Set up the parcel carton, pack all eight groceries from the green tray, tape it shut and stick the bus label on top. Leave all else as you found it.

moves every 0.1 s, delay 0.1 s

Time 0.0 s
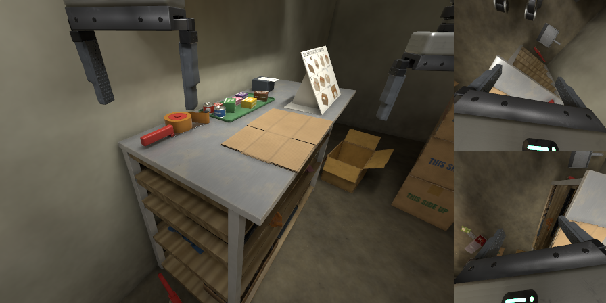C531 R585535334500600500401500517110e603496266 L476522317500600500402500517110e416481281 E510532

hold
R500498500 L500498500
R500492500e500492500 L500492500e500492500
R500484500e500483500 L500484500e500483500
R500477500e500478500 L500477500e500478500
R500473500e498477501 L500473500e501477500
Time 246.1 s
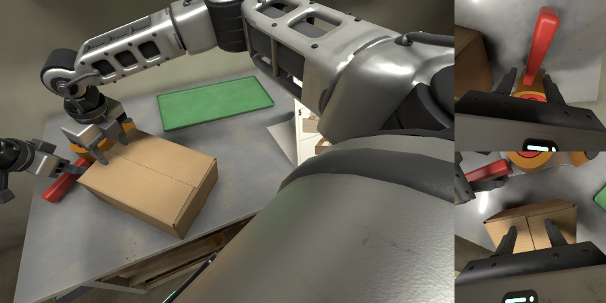C553 R432603327490600500541504591057e506530339 L398621329516591539407500537054e408562238 E457553

L502514507
L501510505
L501507503
L500504502
hold
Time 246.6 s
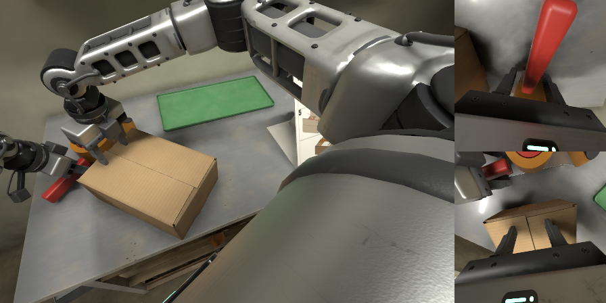C553 R432603327490600501541503591057e506530339 L399627332516591539407500537054e414562244 E457553

hold
L500500500500500500460
L500501500500500500460
L500501500500500500467
hold
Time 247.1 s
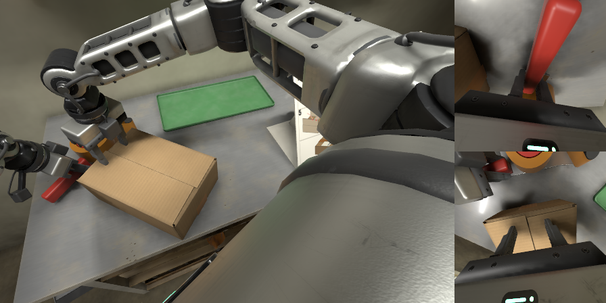C553 R432603327490600500541504591057e506530339 L399627332516591539407500537022e414562244 E457553

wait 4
L491497491500501500500
L481492479500503501500
L469484465500504503500
L464475455501506503500
L462471448501507504500
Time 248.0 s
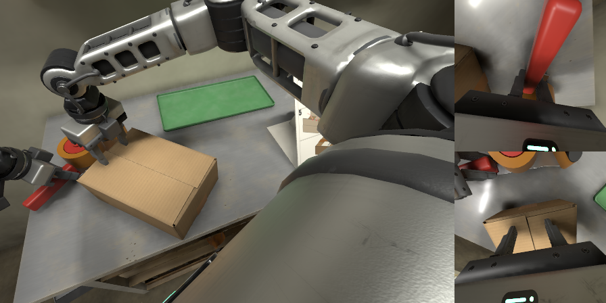C553 R432603327490600500541504591057e506530339 L392624323515592537409498541022e407563235 E457553

L464468448500508504500
L469465450500510505500
L475461451500512506500
L483457453500514507500
L491455456500517508500
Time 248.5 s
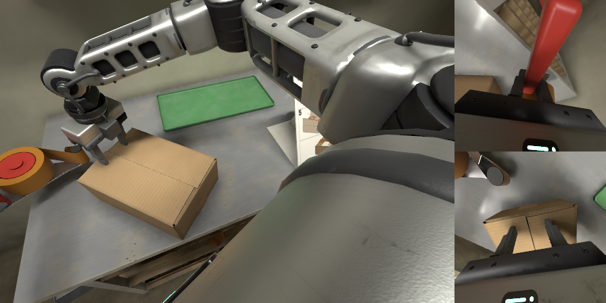C553 R432603327490600500541504591057e506530339 L374607294513593534418491557022e393557208 E457553

L502454462500521509500
L511453469500524510500
L519455477501526510500
L524459482502527510500
L529462488503528510500
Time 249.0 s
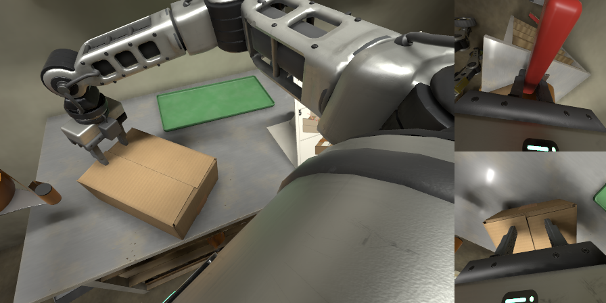C553 R432603327490600500541504591057e506530339 L377583274508596528450479584022e389547191 E457553

L532464493504528509500
L534467497504528509500
L536469500505528508500
L537471503506528508500
L539473505506529507500
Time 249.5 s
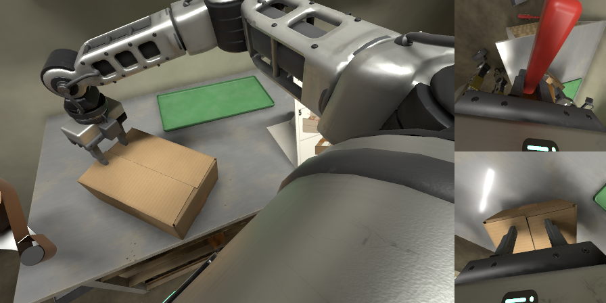C553 R432603327490600500541504591057e506530339 L394565270504595530504470595022e388541187 E457553

L540474506507529507500
L542476507507528506500
L543478509508528505500
L544479511509528505500
L545481512509527504500
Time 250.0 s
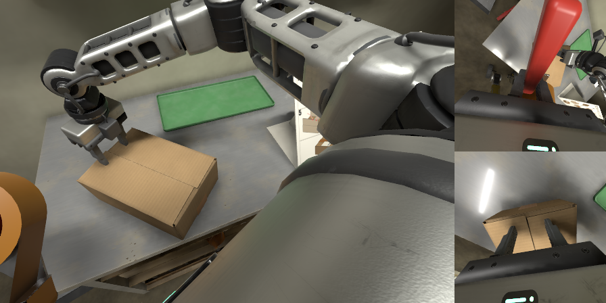C553 R432603327490600500541503591057e506530339 L417552273509592538557464574022e387538195 E457553

L546482513509527504500e500495526
L549484514510527503500
L551485515511527502500
L552487517512526501500
L554489518513525501500
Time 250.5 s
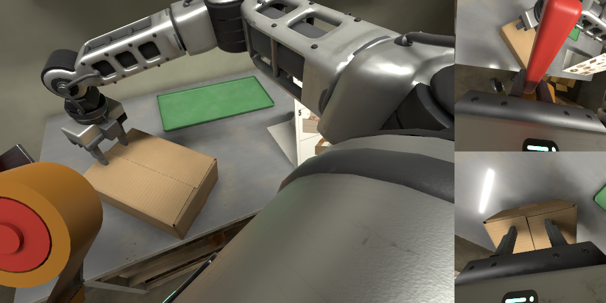C553 R432603327490600501541503591057e506530339 L443543280524585547588461528022e388536211 E457553

L556493520514524501500
L557497522514523500500
L557503524515520499500
L556509526517516498500
L550520527519511498500
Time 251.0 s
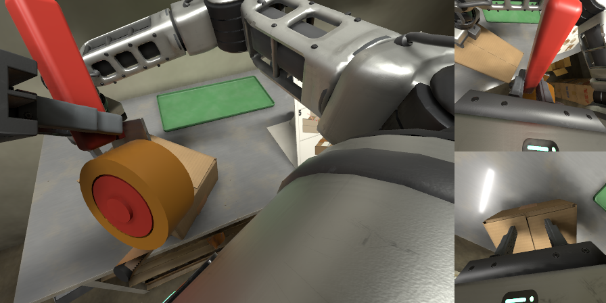C553 R432603327490600500541503591057e506530339 L474541292543572554590463477022e396540233 E457553

L542531526520505499500
L528542522520500499500
L514548518518496499500
L503542511513495499500
L497530505508496499500
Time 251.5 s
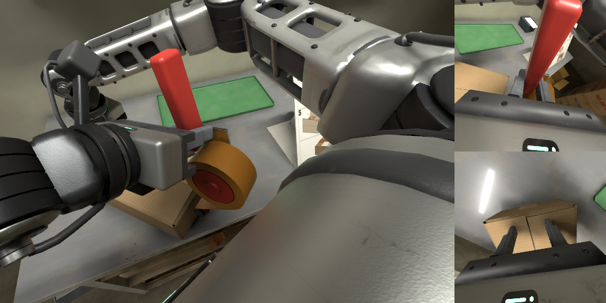C553 R432603327490600500541504591057e506530339 L493559305548548574588477459022e407562236 E457553

L496516502504498500500
L498506500501499500500
hold
L499500500
hold
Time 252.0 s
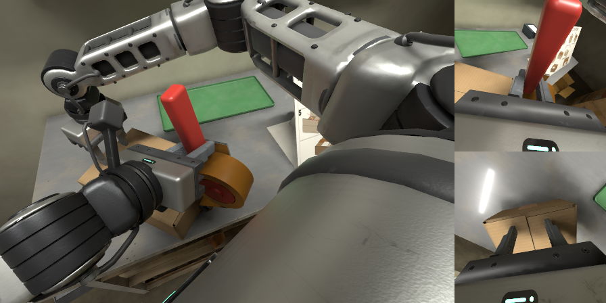C553 R432603327490600500541504591057e506530339 L493568306545542579590480460022e409570230 E457553

hold
L499499501
L499499501500500499500
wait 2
L496504496499500499500
L492507493499501500500
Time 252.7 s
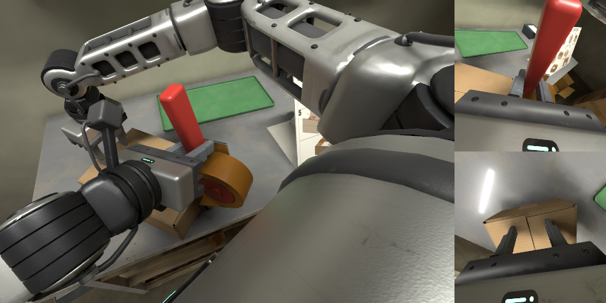C553 R432603327490600500541504591057e506530339 L492568306545541579589480460022e409570230 E457553

L491506496499501500500
L492502501
L492500503
L491500504
L491500504
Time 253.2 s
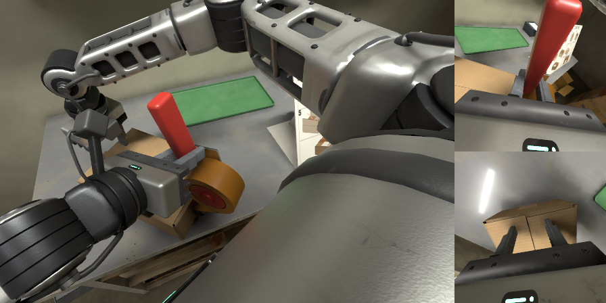C553 R432603327490600500541504591057e506530339 L488570305547542578589478459022e406570225 E457553

L492499504
L494496503
L495492503e496491506
L496486502
L496481502
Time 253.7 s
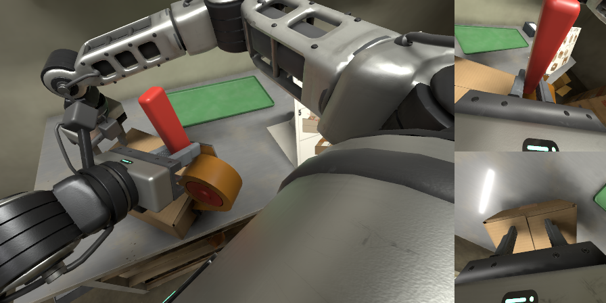C553 R432603327490600501541504591058e506530339 L487568306547542577588476459022e404567225 E457553

L498479502
L499480501
L501483500
L502486500
L502490500501500503500
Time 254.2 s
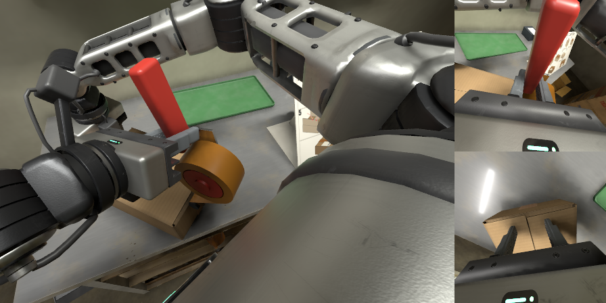C553 R432603327490600501541504591058e506530339 L488558305546542578589478460022e403562230 E457553

L501492500501500502500
L499494501501500501500
L498496501501500501500
L498497501
L498498501
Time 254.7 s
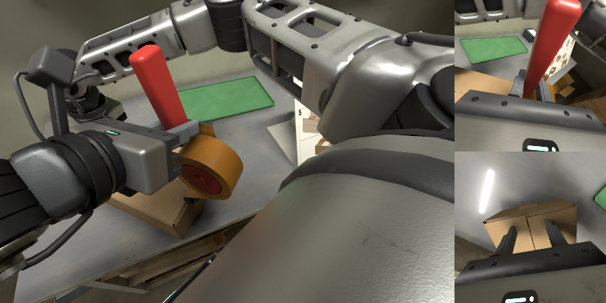C553 R432603327490600501541504591058e506530339 L488555306544543579590483459022e403560233 E457553

L496501502500500500500
L494503503501500501500e496497495
L490504504502500504500
L485505507503500507500
L483505508503500509500
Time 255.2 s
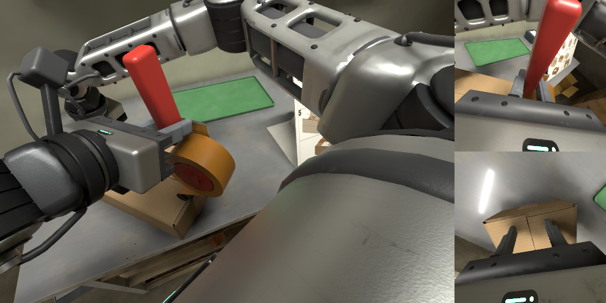C553 R432603327490600501541503591058e506531339 L484555307543542580590487459022e402558231 E457553

L481506509504499510500
L484506508503500509500
R502503502 L489505505501500506500
R502499501 L494504503
R503493499499500500460
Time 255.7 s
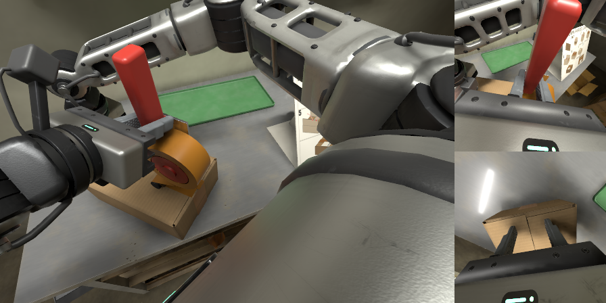C553 R432603327490600501541503591058e506530339 L477556310536543583591504458022e399555228 E457553

R508487498496501501460 L500503501
R513486499493501502460
R517491501490500503478
R520497503489499503500
R520500503488499503500
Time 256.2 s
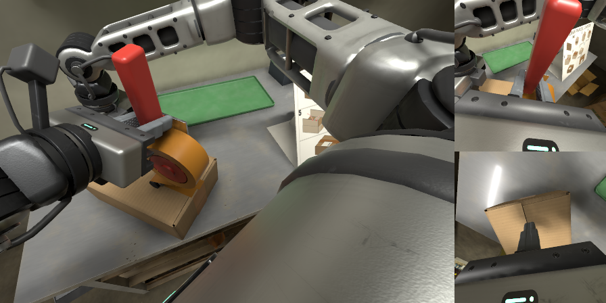C553 R439598327487599489541515590000e514529342 L477556311536543583591504459022e398555228 E457553

R520501503488499503500
R521501503488499503500
R521500503488500503500
R521499503488500504500
R521500504488499504500
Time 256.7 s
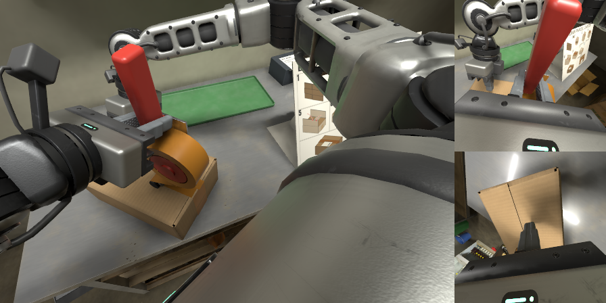C553 R450598329482593468538537585000e530534346 L477556311536543583591504459022e398555228 E457553

R525502505486499504500
R527504505485499504500
R519509503490500503500
R508513501495500501500
R502512500
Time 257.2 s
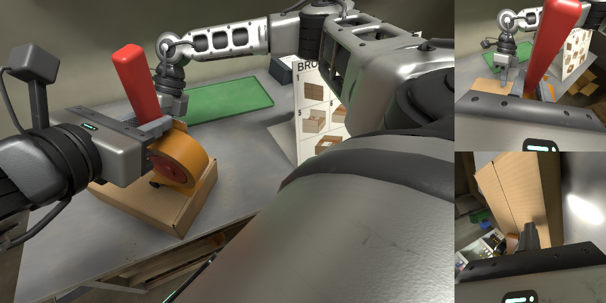C553 R461600331476582449534557575000e544539347 L476557311536543583591504459022e398555228 E457553

R500508500
R500505500
hold
hold
L495503502
L489502505499500498500
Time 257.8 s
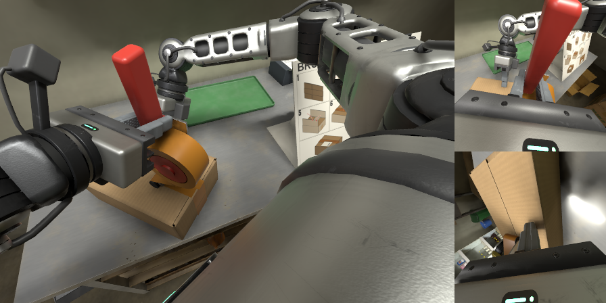C553 R462602331476582448534558574000e544541347 L476557311536543583591504458022e398555228 E457553

L480502509498500497500e492493488
L474502512497500496500e491489487
L471503514497499496500e490490486
L470503514497499496500e492490488
L470503514497500497500e493490489
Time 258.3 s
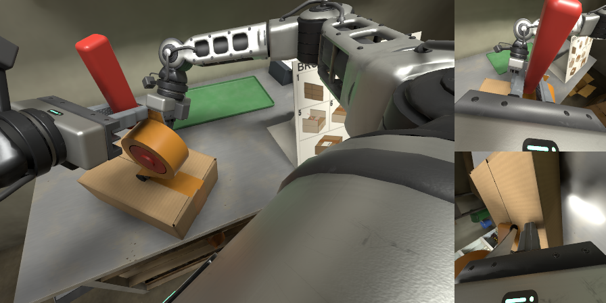C553 R462602331476582448534558574000e544541347 L465556316538542582591499458022e394551222 E457553

L470503514497500497500e494489491
L470503514498499496500e495490492
L469504514498499497500
L470504514497500497500
L470504514497500497500
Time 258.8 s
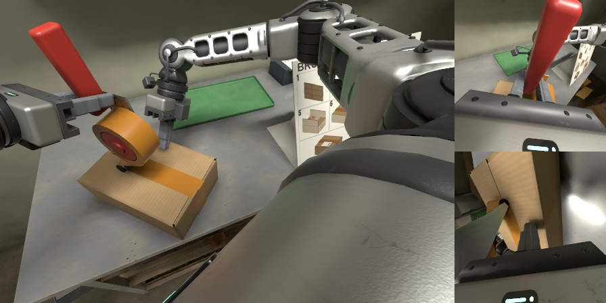C553 R462602331476582448534558574000e544541347 L449556323540542581591493459022e391545217 E457553

L470504514497500497500
L470504514497500497500
L470504514498500497500
L472504513498499497500
L476504511497499496500
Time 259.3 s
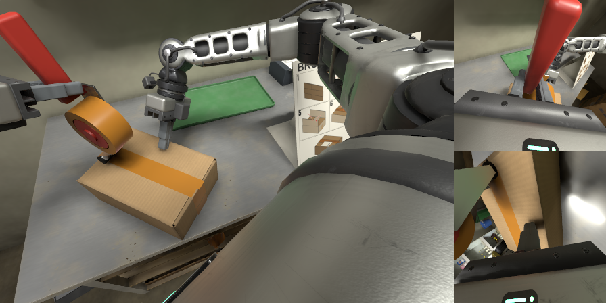C553 R462602331476582448534558574000e544541347 L433555330543542580590486459022e391544218 E457553

L481504509497500495500
L485505508497500495500
L487507507497500495500
L490507506496500494500
L492504505497500492500
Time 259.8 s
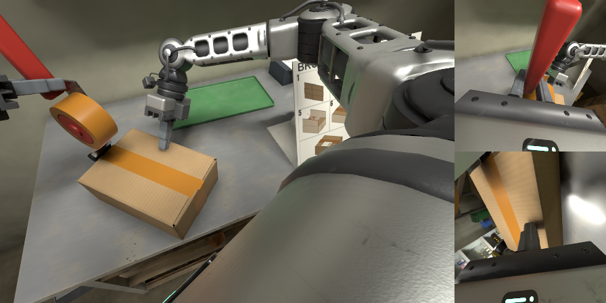C553 R462602331476582447534558574000e544541346 L423557334546542578589478460022e392546220 E457553

L492504505497500492500
L492507504496500492500
L493507505496500491500
L493508504496500490500
L493507504496500489500
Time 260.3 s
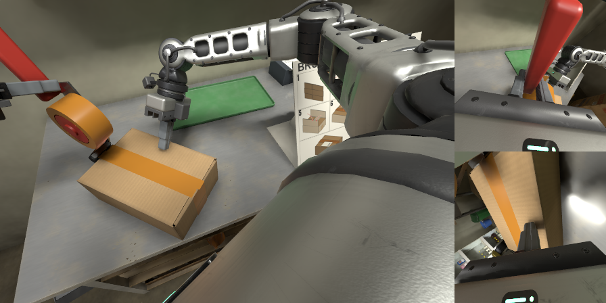C553 R462602331476582447534558574000e544541346 L418561337550541576586467461022e394549224 E457553

L493507504495501489500
L492507505495501489500
L491508506495500489500
L491509505495500489500
L491509505495500489500
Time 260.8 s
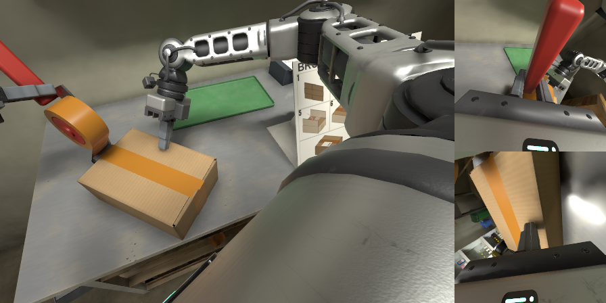C553 R462602331476582447534558574000e544541346 L412566340556538573580452464022e397551229 E457553

L492509505495500489500
L493511505495500490500
L496511504496500491500
L499506503497500493500
L502504502
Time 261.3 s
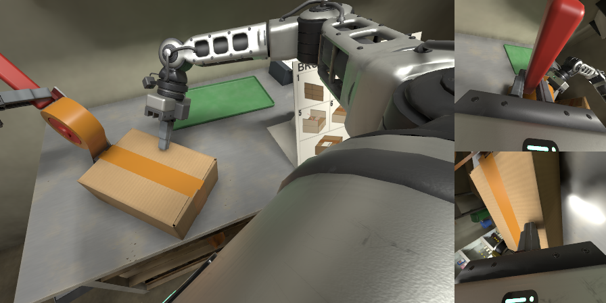C553 R462603331476582447534558574000e544541346 L406570342561534572573440467022e402551236 E457553

hold
L504502500
hold
L504501500
L503495500500500500500
R500503500 L503487501501500503500
R500500500 L505476499503500506500
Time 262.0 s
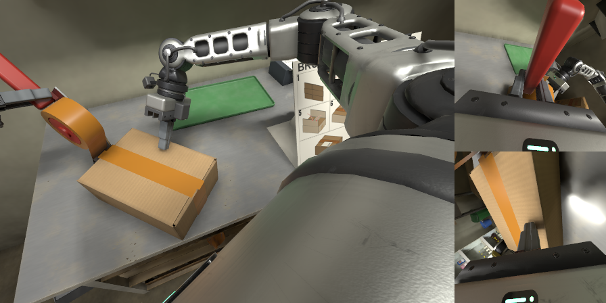C553 R462602331476582447534558574000e544541346 L406570342561535572573440467022e402551237 E457553

R500496500 L509469496504501508500
R500490500 L514464493505501510500
R500485500 L518458491506500512500
R500484500 L519456490506500513500
R500486500 L518458491506501512500
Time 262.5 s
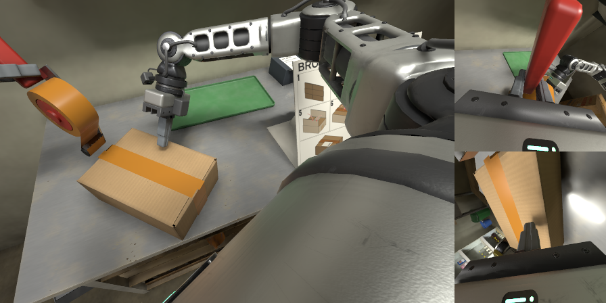C553 R462599331476582448534557574000e545539346 L412553340554539575582457463022e396545229 E457553

R500489500 L514468493505501509500
R500493500 L510479495503500505500
R500497499 L505489498501500502500
hold
R500500500
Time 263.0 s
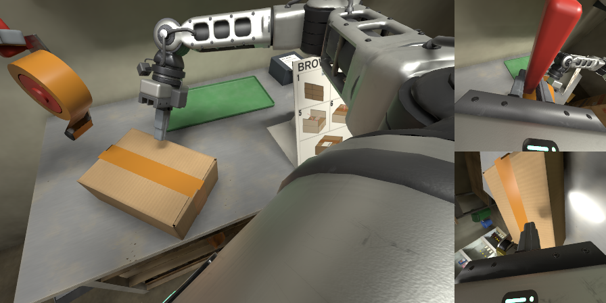C553 R462593331476582448534557574000e545537347 L419538337548542577588474460022e392537225 E457553

hold
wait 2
L501499499500500500500
hold
R500500500
L500499499
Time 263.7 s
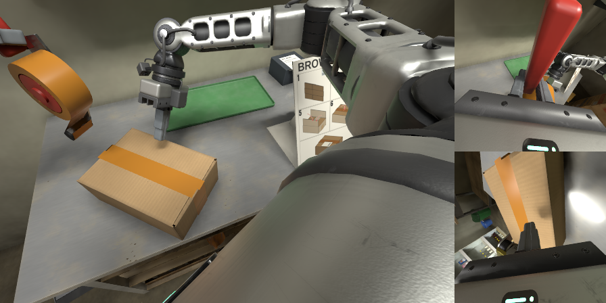C553 R462593331476582448534557574000e545537347 L419538337548542577588474460022e392537225 E457553

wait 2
R503497501501502499500 L494501492497495499500
R507493503501505499500 L486504483493489497500
R511487506501509498500 L475507471489482495500
R515483508502513497500 L468510461485476492500
R517482508502514497500 L463512455483473490500
